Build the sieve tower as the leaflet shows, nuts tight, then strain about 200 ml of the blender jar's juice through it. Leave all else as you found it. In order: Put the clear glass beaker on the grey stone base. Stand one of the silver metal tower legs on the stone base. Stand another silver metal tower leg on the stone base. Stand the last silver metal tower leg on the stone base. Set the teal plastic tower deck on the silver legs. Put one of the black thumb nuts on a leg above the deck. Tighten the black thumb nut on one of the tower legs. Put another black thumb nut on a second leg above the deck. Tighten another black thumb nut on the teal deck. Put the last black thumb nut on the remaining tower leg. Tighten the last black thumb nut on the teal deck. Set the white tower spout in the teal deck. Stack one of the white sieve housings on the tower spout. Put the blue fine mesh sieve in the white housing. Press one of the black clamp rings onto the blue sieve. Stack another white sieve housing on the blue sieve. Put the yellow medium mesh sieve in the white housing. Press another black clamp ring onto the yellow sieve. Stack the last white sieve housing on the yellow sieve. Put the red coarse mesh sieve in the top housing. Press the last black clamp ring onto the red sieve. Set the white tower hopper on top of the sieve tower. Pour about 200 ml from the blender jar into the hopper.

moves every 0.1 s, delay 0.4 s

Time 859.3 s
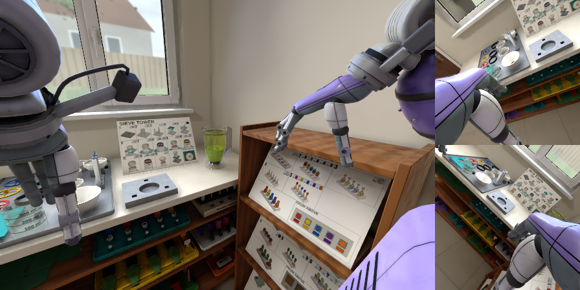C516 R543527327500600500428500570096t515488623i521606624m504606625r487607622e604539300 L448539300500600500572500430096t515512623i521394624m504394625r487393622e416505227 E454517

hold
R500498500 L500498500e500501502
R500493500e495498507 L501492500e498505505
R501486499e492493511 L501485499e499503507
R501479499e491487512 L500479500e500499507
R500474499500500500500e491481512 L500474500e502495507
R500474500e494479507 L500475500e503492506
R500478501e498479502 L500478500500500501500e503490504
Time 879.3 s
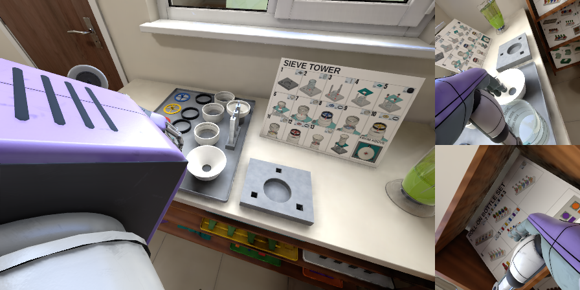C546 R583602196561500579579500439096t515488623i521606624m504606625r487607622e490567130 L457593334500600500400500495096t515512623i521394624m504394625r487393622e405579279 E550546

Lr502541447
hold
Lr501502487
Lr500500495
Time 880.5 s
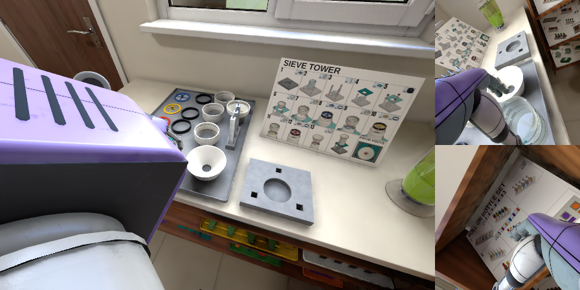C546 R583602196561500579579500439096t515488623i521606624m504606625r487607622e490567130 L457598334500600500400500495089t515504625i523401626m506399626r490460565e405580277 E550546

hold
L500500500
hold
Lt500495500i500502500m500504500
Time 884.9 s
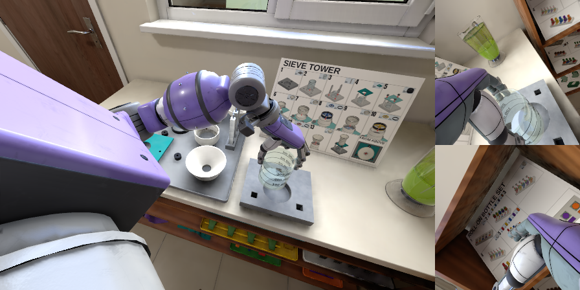C546 R583602196561500579579500439096t515488623i521606624m504606625r487607622e490567130 L542590318500600500401500512073t516496624i524408626m506408625r490458556e447567329 E550546

L500499500
L500500500
L500505501
L499512501501500499500
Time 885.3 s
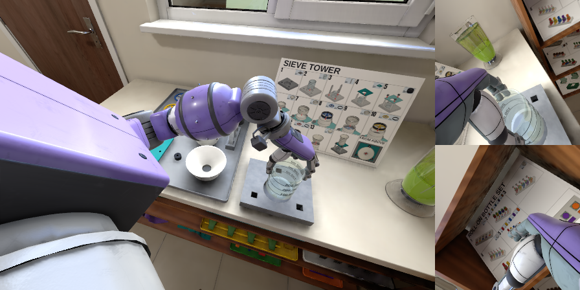C546 R583602196561500579579500439096t515488623i521606624m504606625r487607622e490567130 L545594314500600500401500513073t516496624i524408626m506408625r490458556e453571328 E550546

L499514501
L499513500
L500513500
L500514500
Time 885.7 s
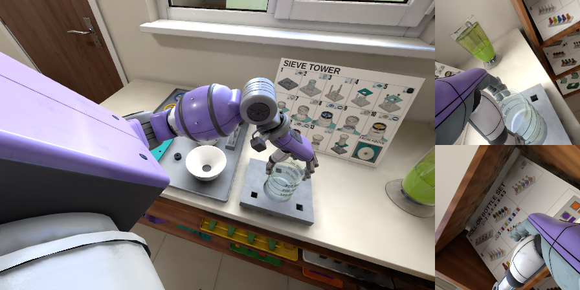C546 R583602196561500579579500439096t515488623i521606624m504606625r487607622e490567130 L545595315500600500401500513073t516496624i524408626m506408625r490458556e452572328 E550546

L500509500
hold
hold
L500501500t501484500i499508501m500508500r500499500
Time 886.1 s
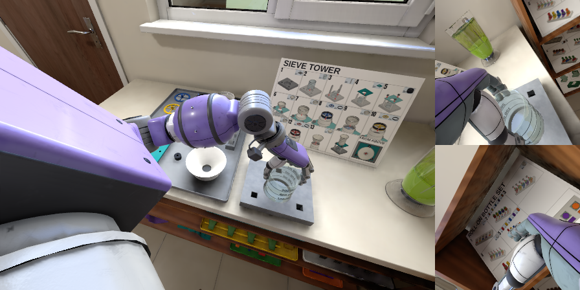C546 R583602196561500579579500439096t515488623i521606624m504606625r487607622e490567130 L545602315501600500401501513073t516496624i524408626m506408625r490458556e450573326 E550546

Lt500496500i500502500m500502500r500499500
Lt500501500i500499500m500499500r500501500
Lt500501500i500499500m500499500r500501500
Lt500502500i500498500m500498500
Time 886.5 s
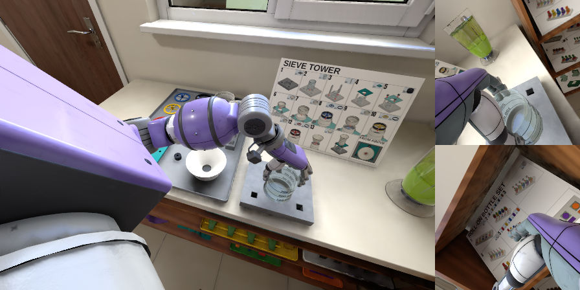C546 R583602196561500579579500439096t515488623i521606624m504606625r487607622e490567130 L545603315501600501401501513073t515496624i524408626m506408625r490458556e450574326 E550546

Lt500502500i500498500m500498500
Lt500508500i500494500m500494500r500501502
Lt500509500m500493500r500501505
Li500495500m500495500r500501505
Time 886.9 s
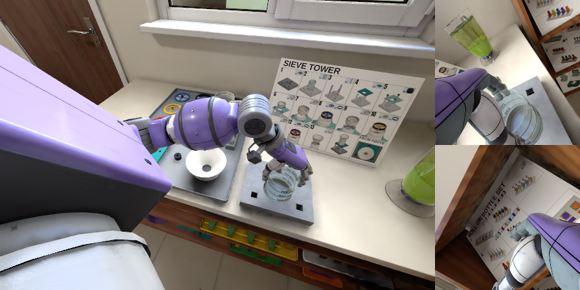C546 R583602196561500579579500439096t515488623i521606624m504606625r487607622e490567130 L545603315501600500401501513078t515498624i524406626m506406625r490458556e450574326 E550546

Li500499500r500501506
L500493500r500501505
L500474500r500500504
L500462500i500499500
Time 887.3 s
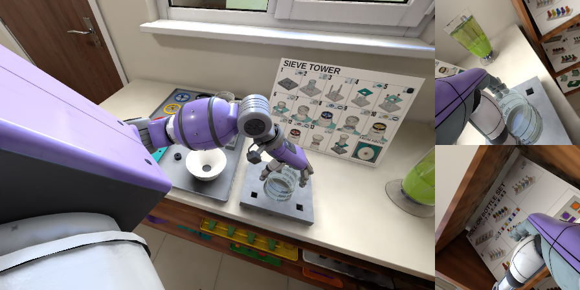C546 R583602196561500579579500439096t515488623i521606624m504606625r487607622e490567130 L545603315501600500401501513092t515507624i524400626m506399625r490459559e450574326 E550546

L500473500
L500492500
hold
hold
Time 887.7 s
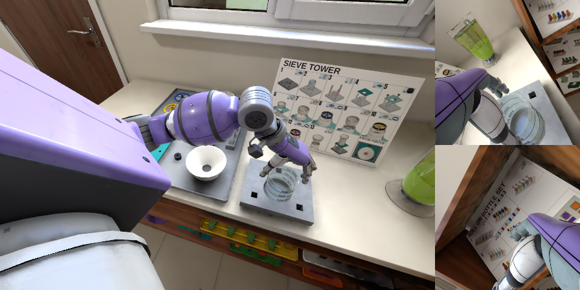C546 R583602196561500579579500439096t515488623i521606624m504606625r487607622e490567130 L545596315501600501401501513094t515508624i524399626m506399625r490460565e451573327 E550546

L497494506500501501500t500495500i500501500m500504500
L491488514t500490500i500507500m500509500
L484486526t500488500i500510500m500512500
L477487537500501500500t500489500i500510499m500512500
